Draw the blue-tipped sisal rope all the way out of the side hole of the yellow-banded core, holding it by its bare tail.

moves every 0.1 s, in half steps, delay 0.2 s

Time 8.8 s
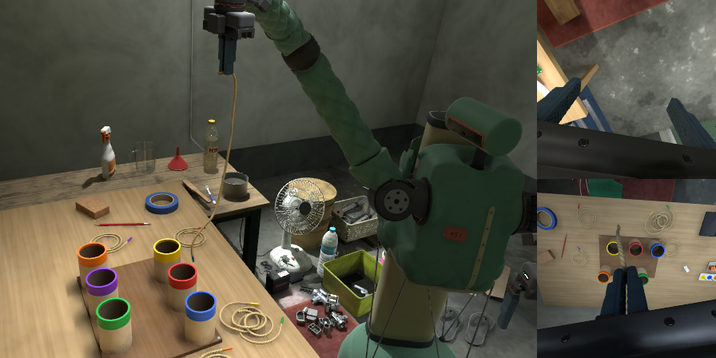C527 R484565496500600500573500432005e532569596 L638646403500600500600500495110e757610438

hold
hold
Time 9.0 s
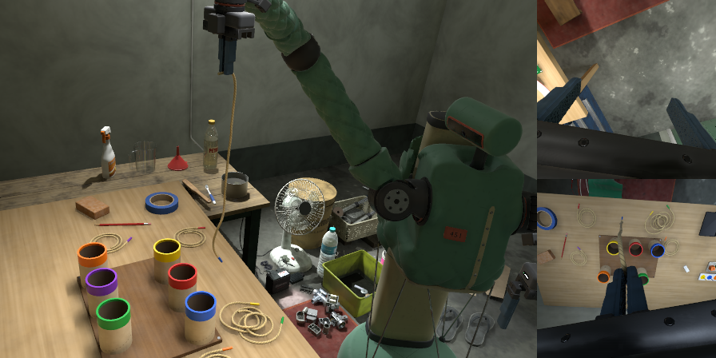C527 R484565496500600500573500432005e532569596 L638646403500600500600500495110e757610438

hold
hold
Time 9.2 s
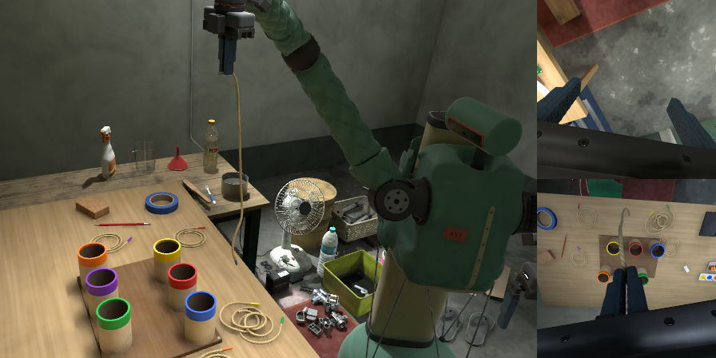C527 R484565496500600500573500432005e532569596 L638646403500600500600500495110e757610438

hold
hold
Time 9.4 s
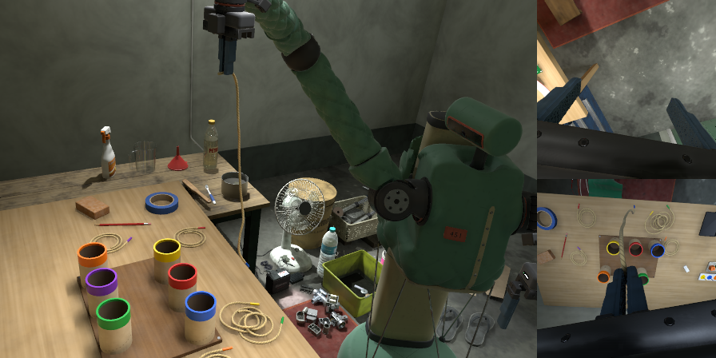C527 R484565496500600500573500432005e532569596 L638646403500600500600500495110e757610438

hold
hold
